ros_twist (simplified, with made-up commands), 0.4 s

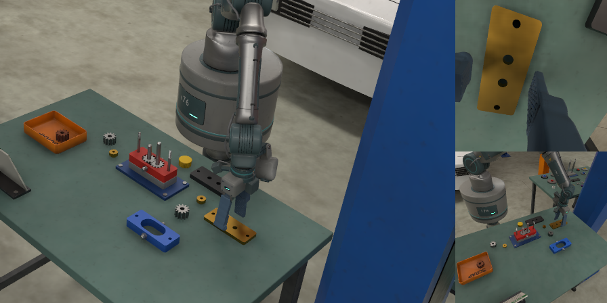R 365 503 35, -10 -2 -99, -97 -20 10, 68. Base. Camera 1369 1477 1170, -57 -60 -56, -77 62 12

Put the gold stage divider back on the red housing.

twist: {linear: {x: 0.003, y: 0.002, z: -0.023}, angular: {x: 0.00, y: 0.00, z: 0.00}}
gripper: {position: 0.068}
cmd_vel: {linear: {x: 0.000, y: 0.000}, angular: {z: 0.000}}
